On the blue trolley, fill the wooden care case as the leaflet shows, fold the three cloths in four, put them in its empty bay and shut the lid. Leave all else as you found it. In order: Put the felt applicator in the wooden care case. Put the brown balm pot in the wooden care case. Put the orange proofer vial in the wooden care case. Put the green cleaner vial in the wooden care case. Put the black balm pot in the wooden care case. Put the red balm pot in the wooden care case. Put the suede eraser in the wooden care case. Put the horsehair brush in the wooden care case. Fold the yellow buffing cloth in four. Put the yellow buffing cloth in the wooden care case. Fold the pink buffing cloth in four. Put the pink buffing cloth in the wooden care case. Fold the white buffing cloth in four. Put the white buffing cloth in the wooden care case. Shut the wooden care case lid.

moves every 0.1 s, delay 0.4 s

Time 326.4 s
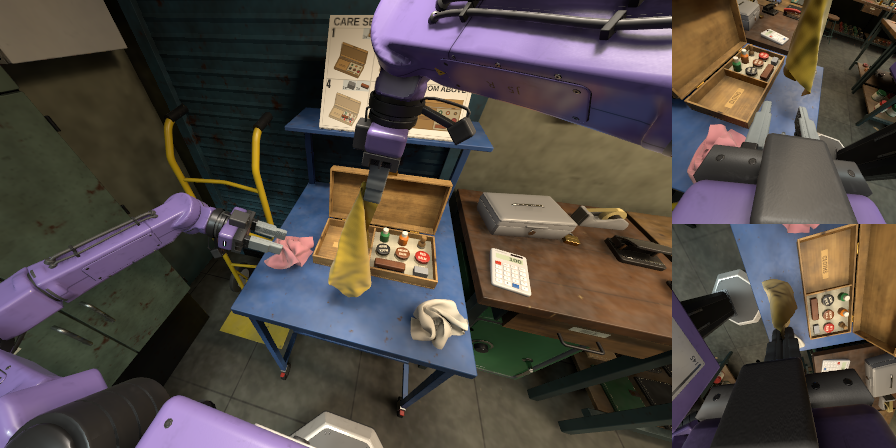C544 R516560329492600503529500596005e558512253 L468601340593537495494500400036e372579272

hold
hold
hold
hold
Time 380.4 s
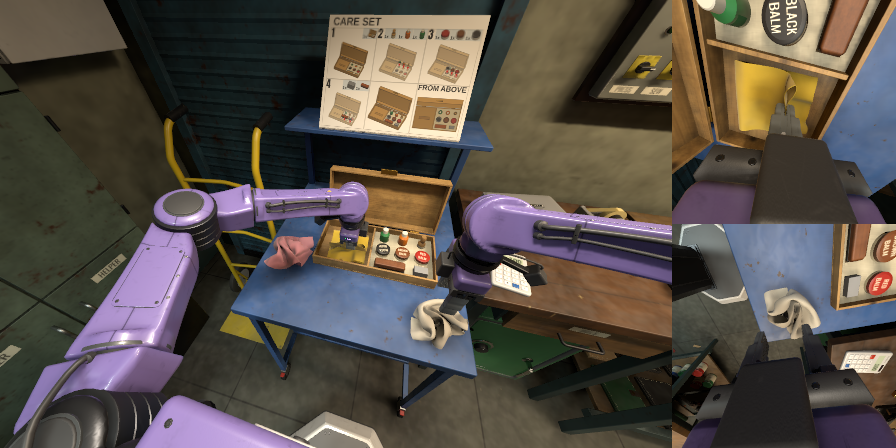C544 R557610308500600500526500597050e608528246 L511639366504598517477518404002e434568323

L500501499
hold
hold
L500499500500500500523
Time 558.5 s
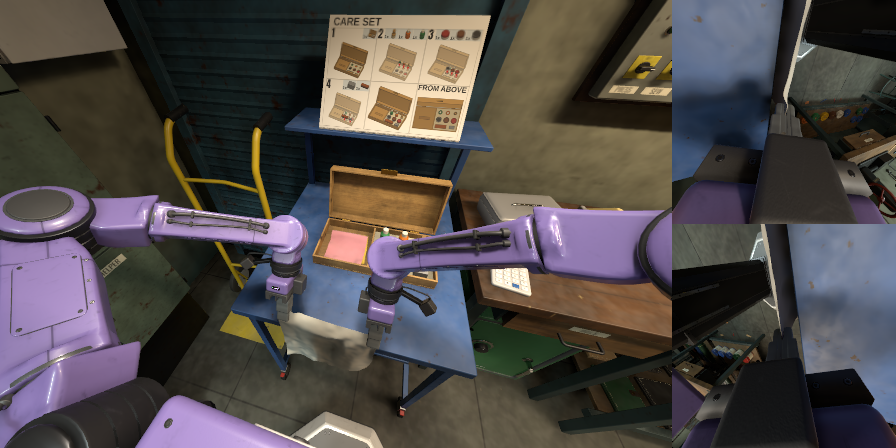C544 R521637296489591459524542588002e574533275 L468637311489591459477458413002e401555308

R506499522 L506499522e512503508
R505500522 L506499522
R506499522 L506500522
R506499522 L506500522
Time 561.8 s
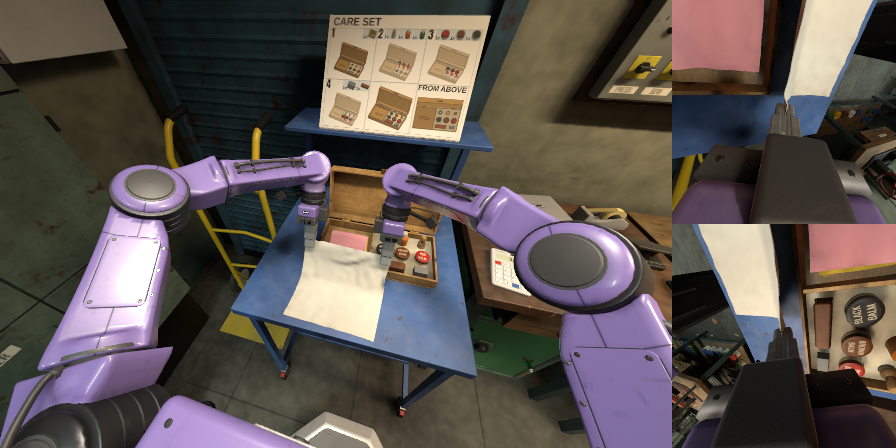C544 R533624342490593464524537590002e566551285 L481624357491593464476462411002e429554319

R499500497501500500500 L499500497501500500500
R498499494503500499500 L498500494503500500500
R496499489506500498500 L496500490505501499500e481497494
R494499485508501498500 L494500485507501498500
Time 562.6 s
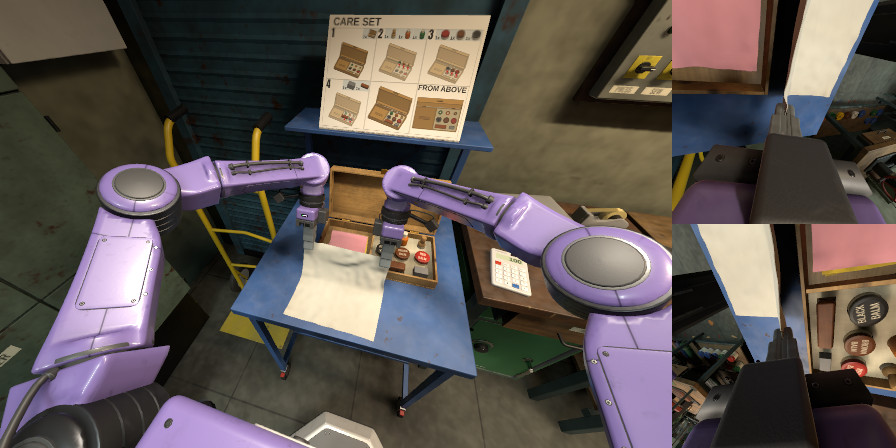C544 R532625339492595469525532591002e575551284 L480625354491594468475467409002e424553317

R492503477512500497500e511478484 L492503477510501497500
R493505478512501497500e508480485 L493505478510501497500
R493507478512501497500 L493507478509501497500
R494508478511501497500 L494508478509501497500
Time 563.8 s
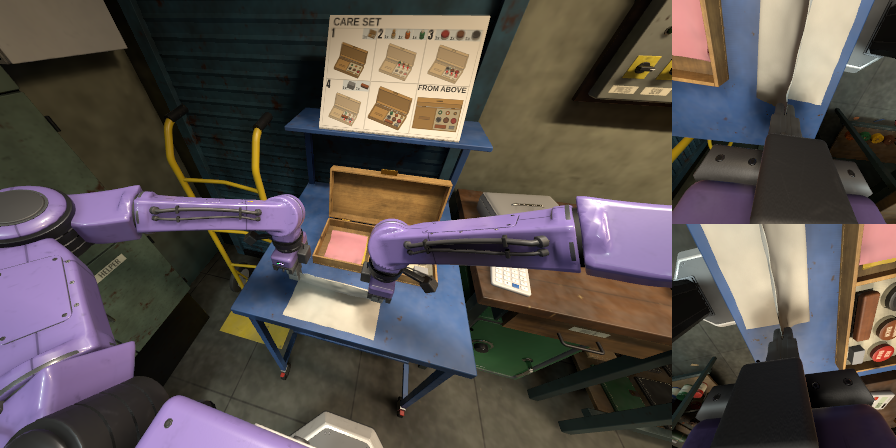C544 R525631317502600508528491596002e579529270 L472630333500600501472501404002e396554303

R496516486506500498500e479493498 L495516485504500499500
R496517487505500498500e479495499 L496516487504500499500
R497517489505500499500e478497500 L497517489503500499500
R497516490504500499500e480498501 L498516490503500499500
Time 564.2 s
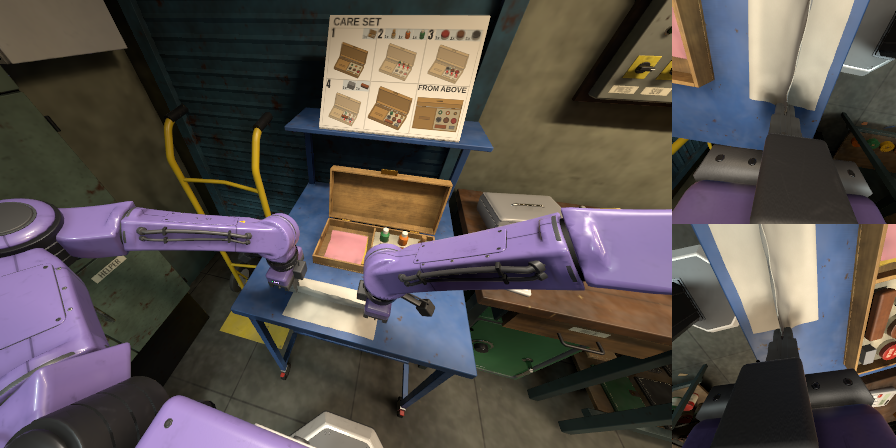C544 R523636312505598517528483595002e573525268 L471636327502600507472508404002e392557301

R498515492503500499500e485501503 L498515491
R498512493e489502503 L498512493502500499500
R499509495502500500500e492502502 L499509495
R499506497 L499506497
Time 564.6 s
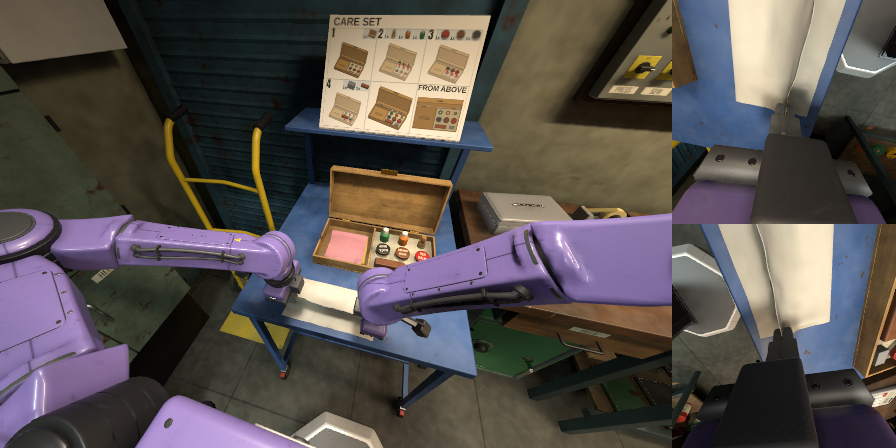C544 R522642308507597522527477593002e566524268 L469641323503599511472512405002e390560300

hold
hold
hold
R500500500 L499500499
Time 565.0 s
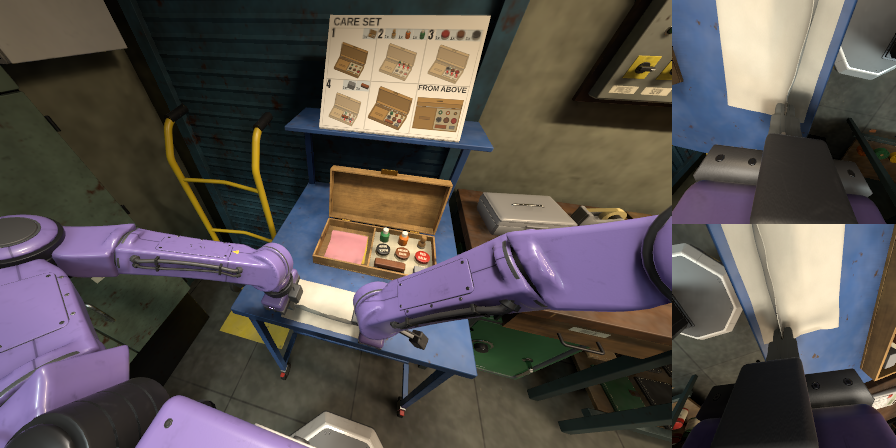C544 R522645306507597524527475593002e563525269 L469645321504599513472514405002e389562299

R500499499
R499499498 L498500497
R499499497 L498500497
R498500497 L498501496
R499501497 L498502497
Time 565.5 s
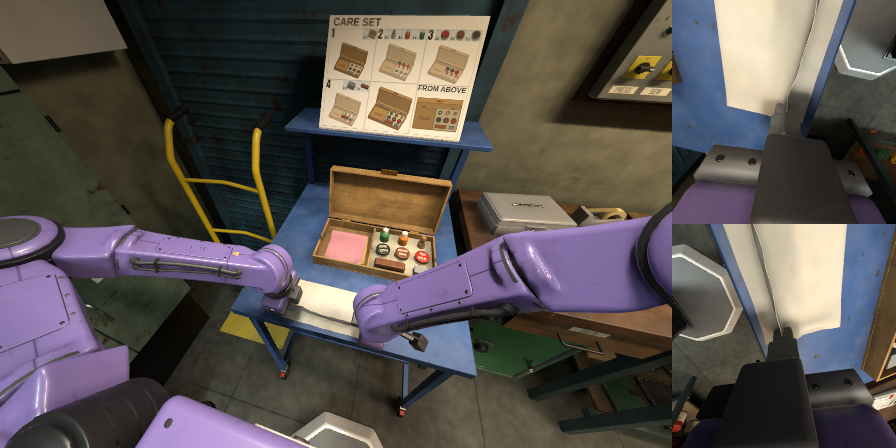C544 R522645306507597525527474593002e562525269 L469645321504599513472514405002e389562299

L499502498
R500501499
hold
hold
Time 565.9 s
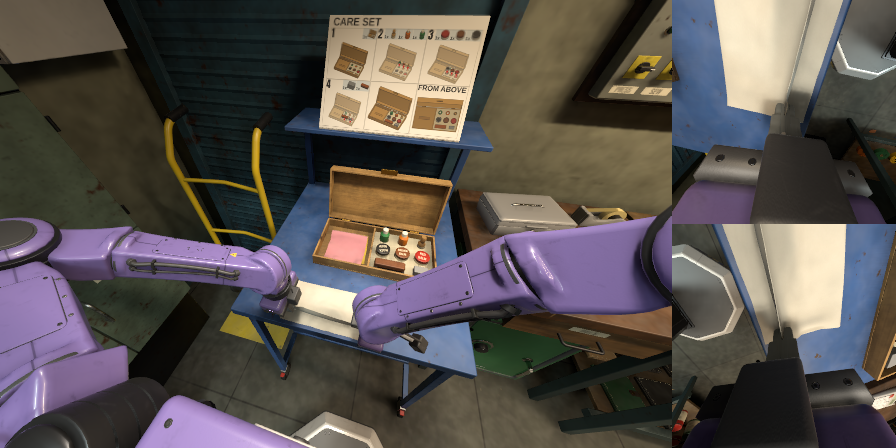C544 R521645305507597525527474593002e562524269 L468645320504599513472514405002e388562298

R500500500500500499523 L500500500500500500523
R500499500500500499538 L500499500500500500538
R500497500 L500498500
R500497500500500500500 L500496500500500500505
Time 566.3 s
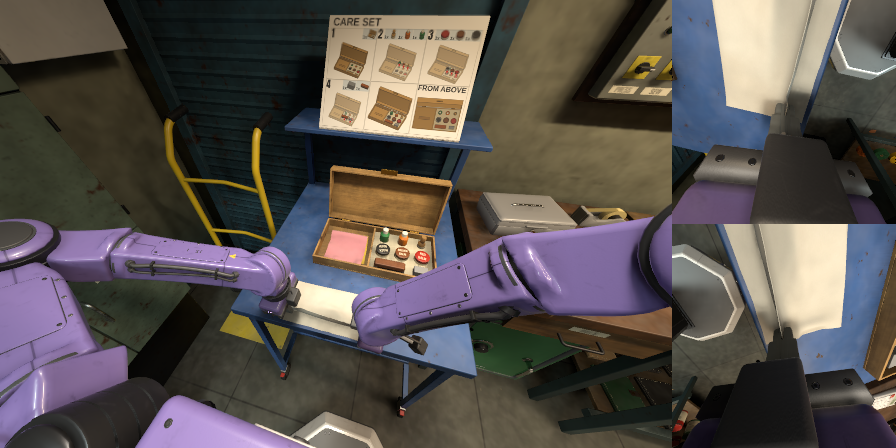C544 R521645304507597525527474593002e561524269 L468645320504599513472514405002e388562298

R500495500 L500495500
R500494500 L500494500
R500494500 L500494500
R501493500500500500504 L501493501
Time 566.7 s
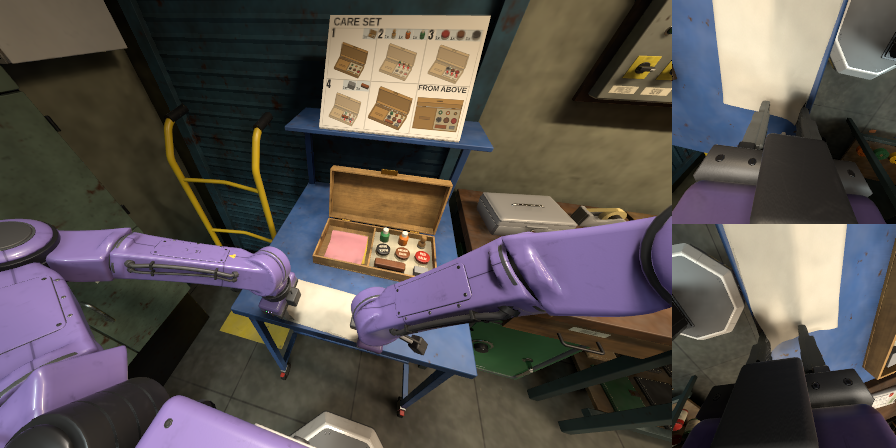C544 R521645304508597525527474593040e561524268 L468644320504599513472514405043e388562298

R501488501 L501489501
R503483501 L501485502500500501505
R509477502498500501500 L504483502499500501500
R516474502497500501500 L507484503497500501500
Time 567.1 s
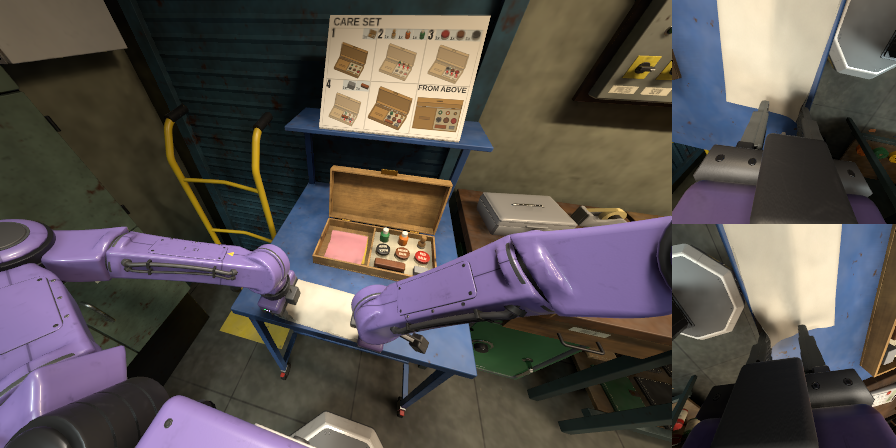C544 R521643304507597525527474593044e563523267 L468642320504599513472514405043e387562297

R525472503495500502500e547499487 L512487504495499501503
R532471503493499502500e553502484 L515490506494499502505e518488515
R537471503492499502500e555506482 L517493505493499502500
R539472503491499502500 L518495505493499502500
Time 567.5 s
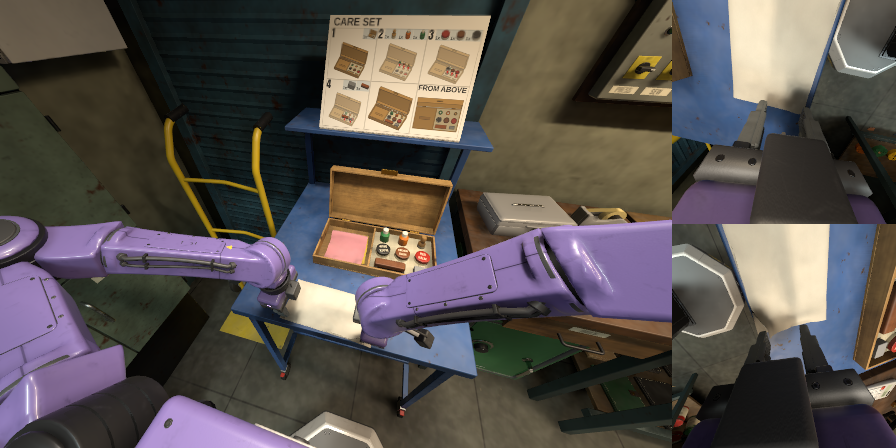C544 R524636305507597524527475593044e570521264 L469637320504599512472513405048e389559297

R540473503491500502500 L516496504494499502500
R542475503492500502500 L514497504495499501500
R544477503492500501500 L512499503
R545480503493499501500 L510501503
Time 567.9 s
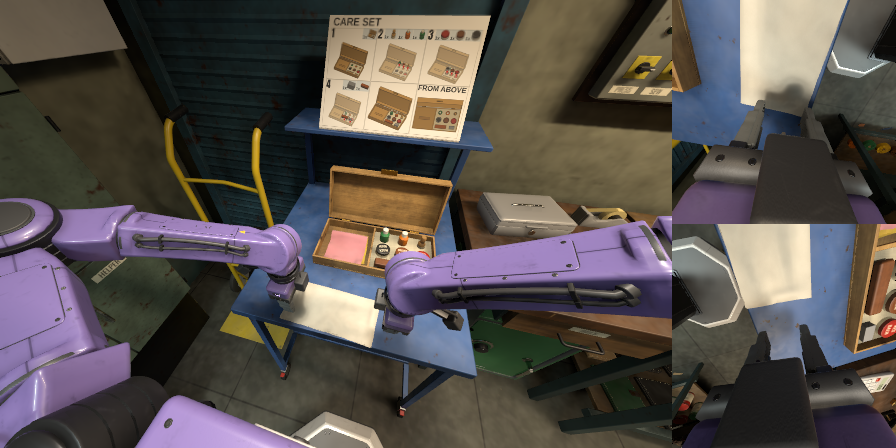C544 R535626306504599516527484595044e587522258 L474635322501600505473505404053e395555303

R543483504493499501500e529512481 L508502502
R538486504494499501500e524512485 L506501502
R529489503495500501500 L505501501
R520493501
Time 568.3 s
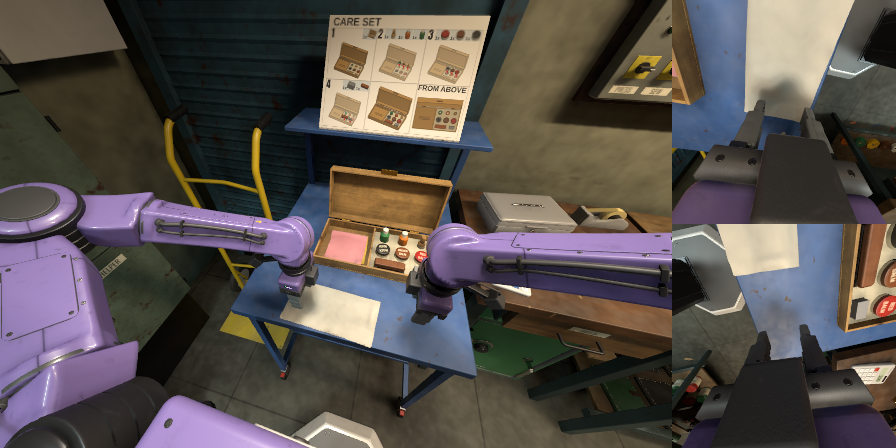C544 R549618307501600506527493596044e600525250 L479634323500600500474500403053e401553306

R511496501
hold
hold
hold
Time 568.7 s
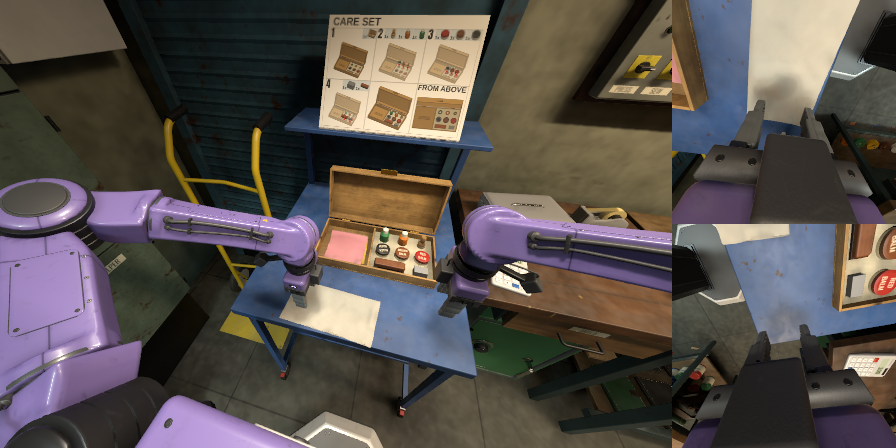C544 R560614308500600501526500597044e607528245 L480634324500600500474500403053e402552307

L500505501
L499510501500501500500
L498518502500502500500
L498523502
L498525502500502500500
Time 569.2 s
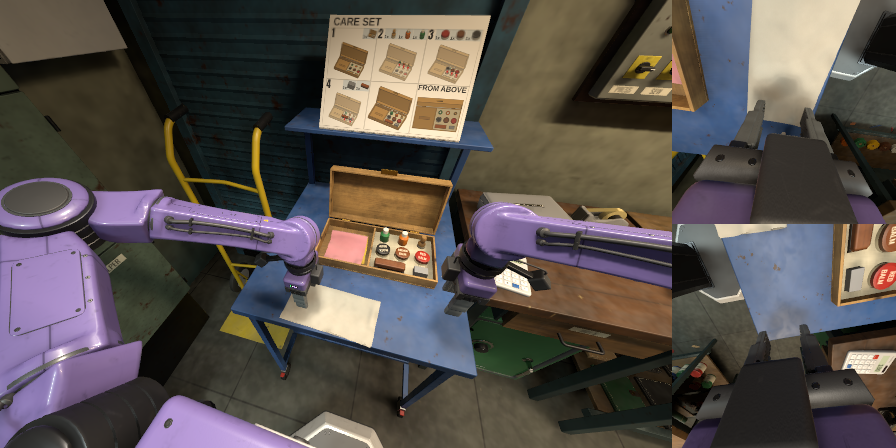C544 R561613308500600500526500597044e608528245 L481634324500600500474500403053e403552307

L499523501
L499518500
L499513500
L495507502e497508500
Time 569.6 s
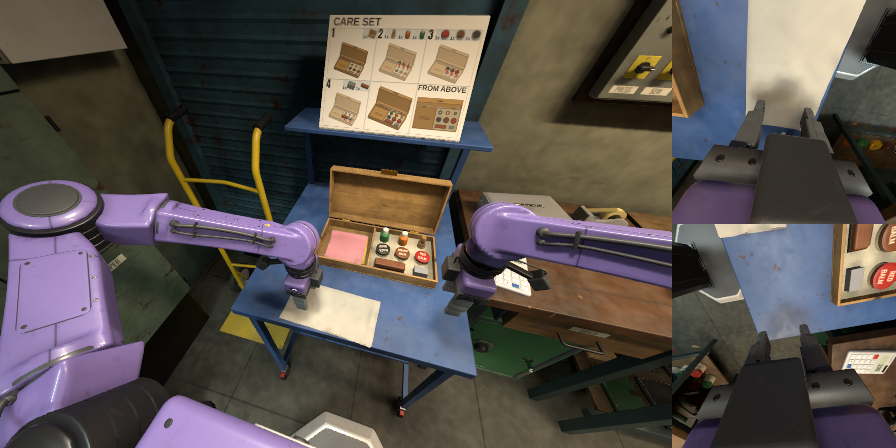C544 R561613308500600500526500597044e608528245 L480640325500600500472500404053e404555309

L490503503
L481501506
L474501509
L470501510
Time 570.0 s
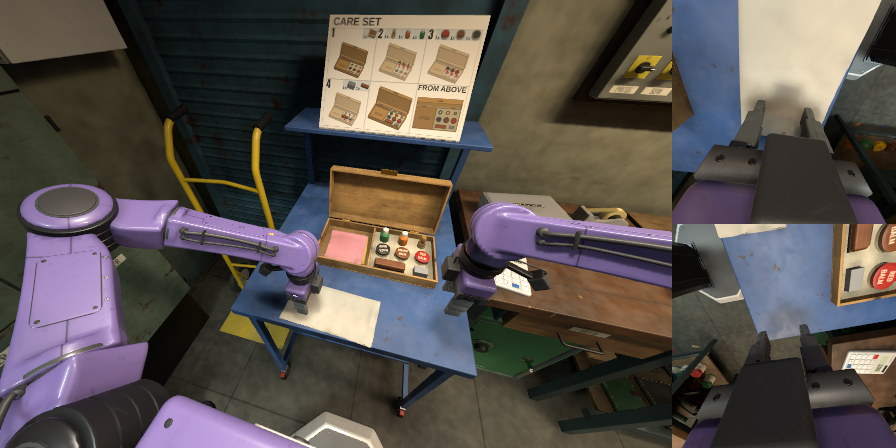C544 R561613308500600500526500597044e608528245 L480646325500600500471500404053e404557310

L469501511500499500500
L469501510
L469501511
L468501511e478513480
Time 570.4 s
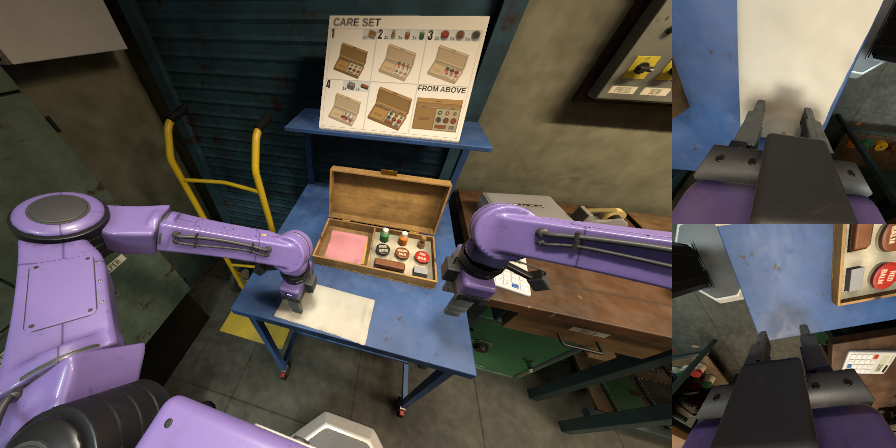C544 R561614308500600500526500597044e608528245 L474647327501600500471500404053e397559306

L468501511500499501500e480514481
L468501511
L469501511
L468501511
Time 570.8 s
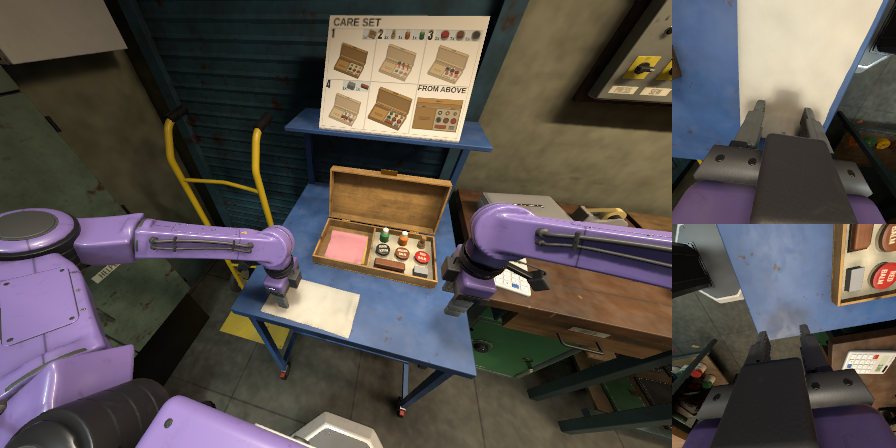C544 R561614308500600500526500597044e608528245 L463647331501600500472500404053e389562300

L469501511
L468501510500499500500
L469501510
L473501509
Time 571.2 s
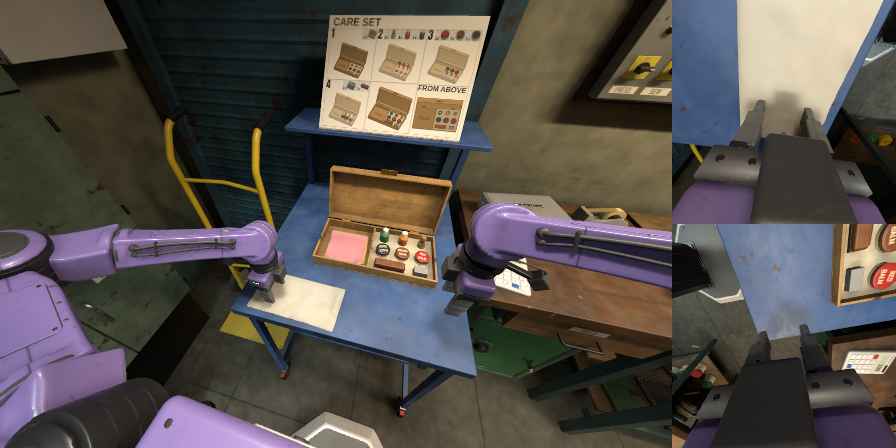C544 R561613308500600500526500597044e608528245 L453647334500600500473500404053e383567293

L479501507
L487501504
hold
hold
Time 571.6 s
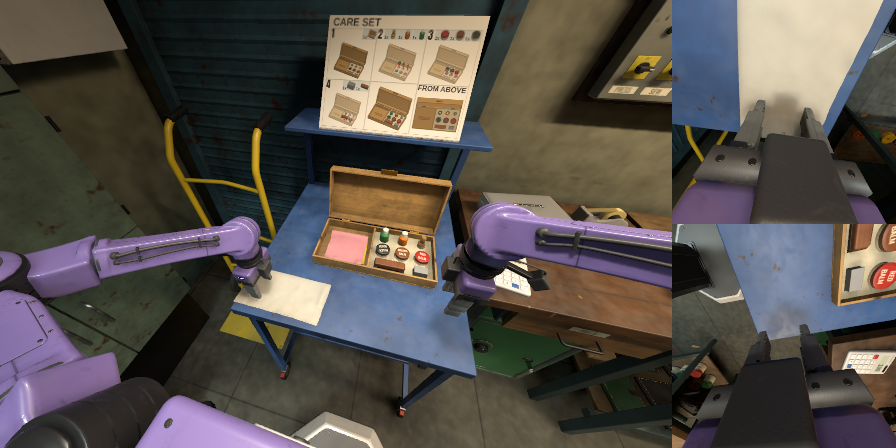C544 R561613308500600500526500597044e608528245 L443647338501600500474500403053e379571287

hold
hold
L498501501
L497500501
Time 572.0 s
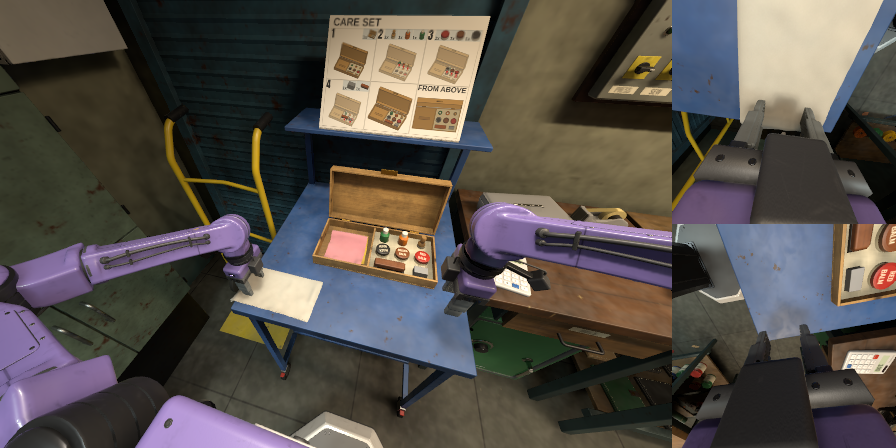C544 R561613308500600500526500597044e608528245 L439647339500600500474500403053e377572285

L496494501
L495487500499499500500
L494482500496497498500
L492482500493494495500
L491487500490491493500
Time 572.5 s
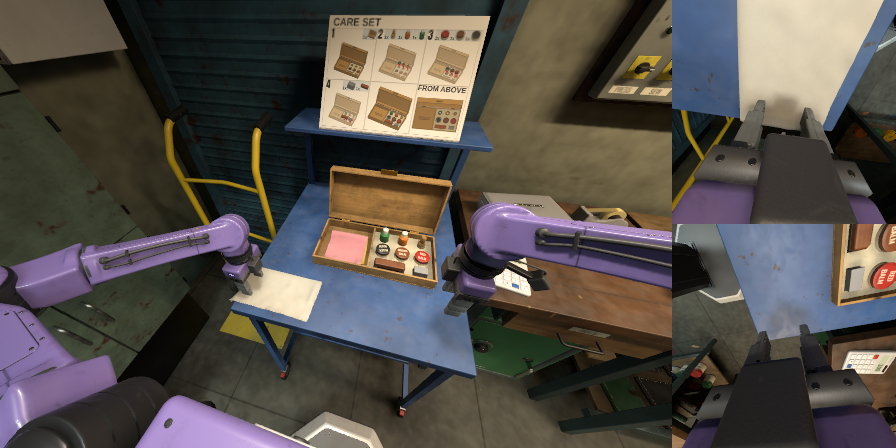C544 R561613308500600500526500597044e608528245 L438646339500600500474500403053e377572284

L490493501487489491500
L490496501486488490500
L490497501486488490500
L491497500486488490500
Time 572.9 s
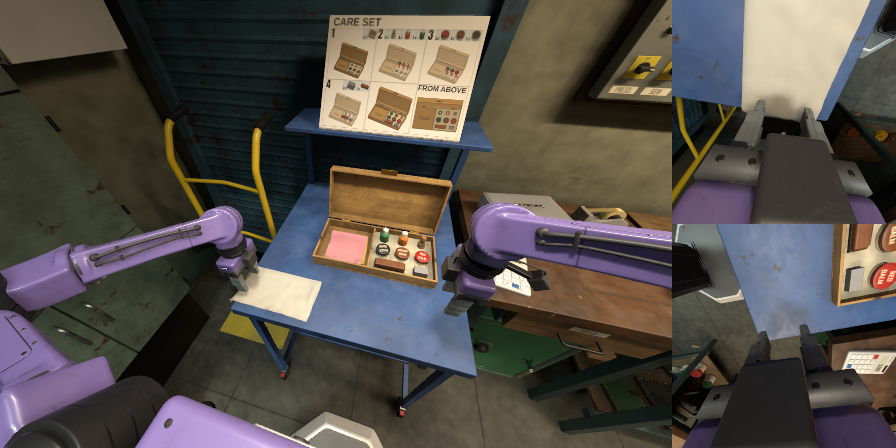C544 R561613308500600500526500597044e608528245 L435641339505600494479495402053e376573282

L491497500486488490500
L491497500485487490500
L490497501485487490500
L490496501485488490500
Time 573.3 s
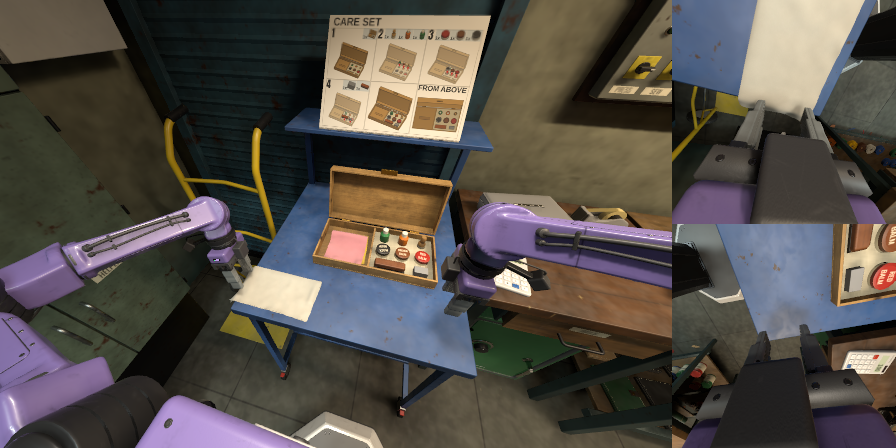C544 R561613308500600500526500597044e608528245 L432640339518596479492480402053e376573282

L490496501486488490500
L491496502486488490500
L491496502486488491500
L491496502486488491500
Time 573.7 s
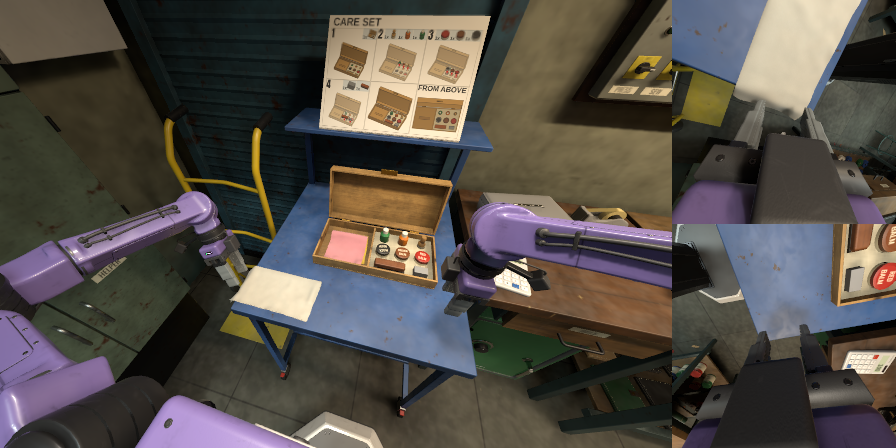C544 R561613308500600500526500597044e608528245 L429639340533588467503464407053e377572283

L490495502486488490500
L491495502485487490500
L491496502485487490500
L493499502485488491500
